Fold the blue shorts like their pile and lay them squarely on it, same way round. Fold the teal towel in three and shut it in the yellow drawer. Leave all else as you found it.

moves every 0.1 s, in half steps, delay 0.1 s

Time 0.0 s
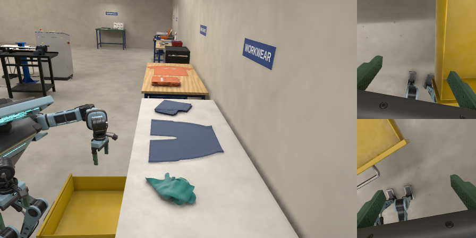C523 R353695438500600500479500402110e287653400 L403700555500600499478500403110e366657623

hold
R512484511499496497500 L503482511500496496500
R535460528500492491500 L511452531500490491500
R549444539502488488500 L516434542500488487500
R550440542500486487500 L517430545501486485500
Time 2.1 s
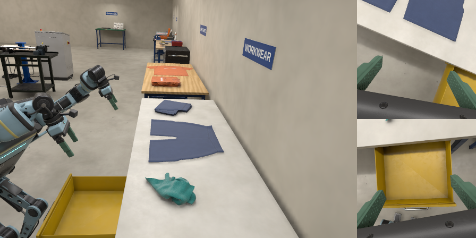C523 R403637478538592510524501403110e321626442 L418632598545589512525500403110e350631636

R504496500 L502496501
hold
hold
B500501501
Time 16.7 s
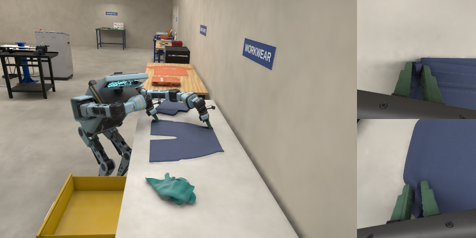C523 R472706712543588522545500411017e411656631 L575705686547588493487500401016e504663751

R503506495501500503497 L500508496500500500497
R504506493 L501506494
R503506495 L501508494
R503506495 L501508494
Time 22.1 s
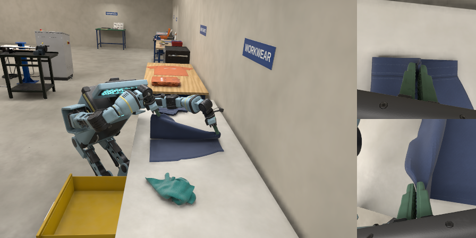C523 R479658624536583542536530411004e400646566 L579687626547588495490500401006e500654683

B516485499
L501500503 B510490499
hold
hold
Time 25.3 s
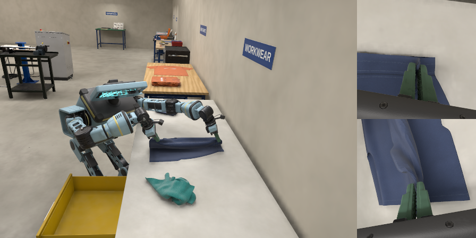C523 R482683583540585534512532406004e389660543 L579693611548588496491500400006e500658668

R499546481501512503500 L498518499499500497500
R500546487500512504500 L499520502
R501544485500512504500 L499522502
R501546485501510503500 L498522499501500498500
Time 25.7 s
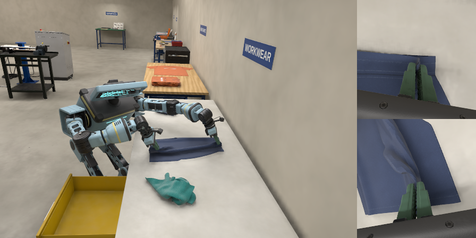C523 R482694578541586530503532405004e387666541 L579697611549587495491500400006e501660671

R499542486501510503500 L498518499
R499526493 L500512500
R499508497499502502500
Re500492500
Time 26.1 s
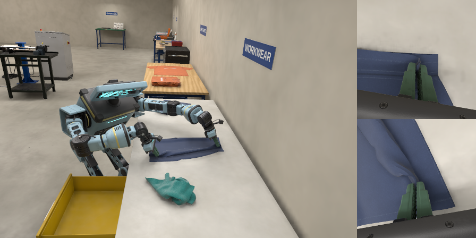C523 R482702575541587528496532405004e386670540 L579701610550587496491500400006e503662672

hold
hold
hold
hold
R500500500500502500510 L500500500498502499504
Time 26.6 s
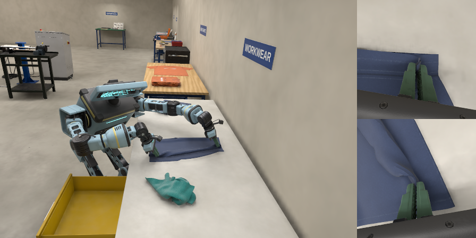C523 R482702575541587528496532405004e386669540 L579701610550587496491500400006e503662672

R501500498497502501516 L501500498498502499514
R501498498 L503500499500500500500
R501498498497502501510 L499500497500500500510
R499498497497502501500 L499500497
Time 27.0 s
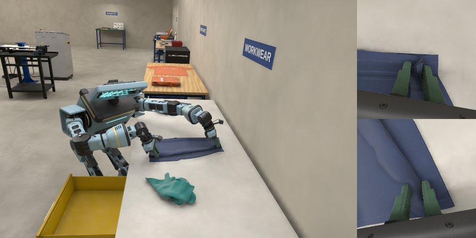C523 R482702575541587526495531405020e386668540 L579701610550587495490500400020e503662673

R500498496496502503500 L500500496500502500500
R503500477494502503500 L500498479495510502500
R505502460492504507500 L500498462487516502500
R507502452489504508500 L502498454483520502500
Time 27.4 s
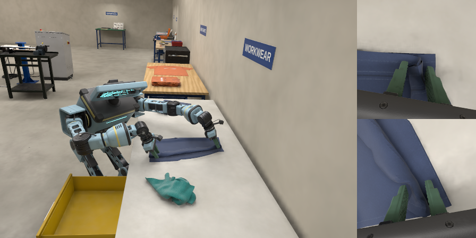C523 R482702573540589523493527404030e386667540 L579701608549587492487498401030e502662672

R507502452489504508500 L500498453483522502500
R506502449489504508500 L502494454483522502500
R505498453491504509510 L498492456486522501510
R500482466492500507500 L486480470492518503500
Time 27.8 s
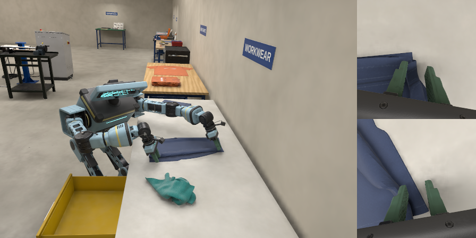C523 R484702562535593514489519403030e389665542 L579700598545585474472485405030e499663666

R494466481490496506515 L474464489498514504516
R493454487490494506500e506460510 L466452496501514503500
R491450486491492509504 L462448498501516503504
R489452494492490507500 L457452509503514506500
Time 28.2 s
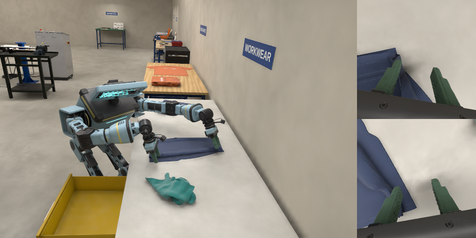C523 R483696556530595509490512401051e391659544 L574693594539585466461482410050e500660668

R487456511495488506504 L453456529508510506505e522474557
R485458524495488504500 L450462544509508505500e526478570
R487458529496488503505 L450464548509508505504e521480568
R486462527498488504500 L450468548510508507500
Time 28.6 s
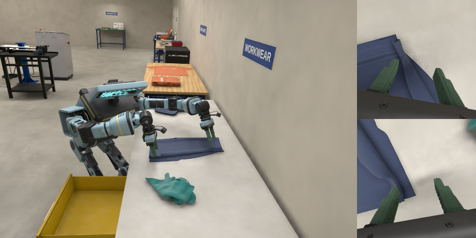C523 R480685559524597506499507400063e392652547 L562683601533588467453485413063e506655684

R487460525497488505504 L452462545510508507504
R487464525497488505500 L451466546511508506500
R488460527498488504505 L451462546511508506505
R486458527496488503500 L451462546510508507500
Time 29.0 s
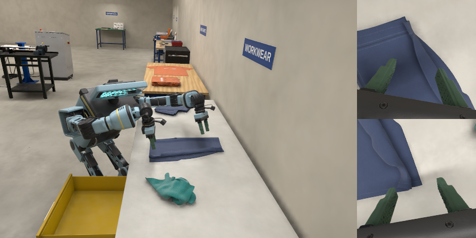C523 R477678563521598506507505400068e393648548 L553676609528591471449489415067e508652692

R486460527495488504504 L449464545510508507504e499476536
R487460525497488505500 L449464545511508506500
R487460525498488504505 L451462546511508506505
R487460525498488504500 L451462546511508506500
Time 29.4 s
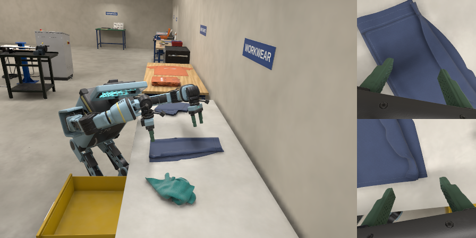C523 R474669569518598505516503401077e394643551 L542667620523594476444493418076e508647700

R486462527498488504504 L451464546511508506504
R486460527496486503500 L452464545510508507500
R487460525495486504505 L452462545510508507505
R487460525497488505500e504470522 L451462546511508506500e492476523
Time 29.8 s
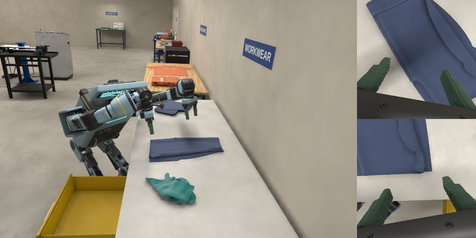C523 R471660575515599505525501403086e395638554 L531659630518597482439497421085e507644706

R486460527498488504500e502470522 L449464545511508506500
R490470519498492504500 L464472533507506504500
R496488507 L485488515504502502500
hold
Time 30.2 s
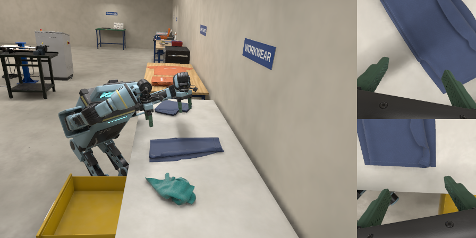C523 R469652580511599504533500406091e396633559 L521652639514598488435500424090e506640710

L501502498
hold
B502498504
B507493516
